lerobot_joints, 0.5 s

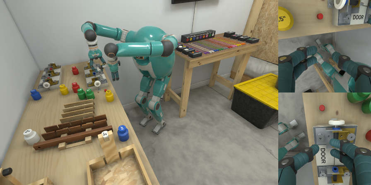R joints 133 51 -90 84 -67 89 -90, 537 -79 1004, 1 0 -100, 87 -49 1, 20, tips 0 -19 146, 12 18 146, -12 19 147. L joints 118 55 -76 71 -51 91 -80, 540 84 1002, -28 -40 -87, -50 -71 49, 28, tips 0 23 145, 12 -22 146, -12 -23 147. Torso joints 400. Base. Camera 1083 754 1443, -62 -54 -57, -61 79 -7
{"right_j1.pos": 132.8, "right_j2.pos": 50.8, "right_j3.pos": -89.6, "right_j4.pos": 84.5, "right_j5.pos": -67.3, "right_j6.pos": 88.8, "right_j7.pos": -90.1, "right_grip.pos": 16, "right_thumb_x.pos": 0.0, "right_thumb_y.pos": -19.1, "right_thumb_z.pos": 145.6, "right_index_x.pos": 11.5, "right_index_y.pos": 17.6, "right_index_z.pos": 146.2, "right_middle_x.pos": -11.5, "right_middle_y.pos": 18.6, "right_middle_z.pos": 146.9, "left_j1.pos": 117.8, "left_j2.pos": 54.7, "left_j3.pos": -76.3, "left_j4.pos": 71.4, "left_j5.pos": -50.8, "left_j6.pos": 91.2, "left_j7.pos": -79.7, "left_grip.pos": 23, "left_thumb_x.pos": 0.0, "left_thumb_y.pos": 23.1, "left_thumb_z.pos": 145.1, "left_index_x.pos": 11.5, "left_index_y.pos": -22.1, "left_index_z.pos": 146.4, "left_middle_x.pos": -11.5, "left_middle_y.pos": -22.8, "left_middle_z.pos": 146.6, "t1.pos": 399.5, "forward.pos": 0.0, "left.pos": 0.0, "turn_left.pos": 0.0}

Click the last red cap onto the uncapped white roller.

{"right_j1.pos": 132.7, "right_j2.pos": 50.7, "right_j3.pos": -89.6, "right_j4.pos": 84.3, "right_j5.pos": -67.3, "right_j6.pos": 88.8, "right_j7.pos": -90.2, "right_grip.pos": 16, "right_thumb_x.pos": 0.0, "right_thumb_y.pos": -18.3, "right_thumb_z.pos": 145.5, "right_index_x.pos": 11.5, "right_index_y.pos": 17.8, "right_index_z.pos": 146.2, "right_middle_x.pos": -11.5, "right_middle_y.pos": 18.4, "right_middle_z.pos": 147.0, "left_j1.pos": 113.0, "left_j2.pos": 59.6, "left_j3.pos": -72.4, "left_j4.pos": 83.1, "left_j5.pos": -56.2, "left_j6.pos": 76.6, "left_j7.pos": -86.3, "left_grip.pos": 23, "left_thumb_x.pos": 0.0, "left_thumb_y.pos": 23.2, "left_thumb_z.pos": 145.1, "left_index_x.pos": 11.5, "left_index_y.pos": -22.4, "left_index_z.pos": 146.4, "left_middle_x.pos": -11.5, "left_middle_y.pos": -23.0, "left_middle_z.pos": 146.8, "t1.pos": 399.5, "forward.pos": 0.1, "left.pos": 0.1, "turn_left.pos": 0.0}
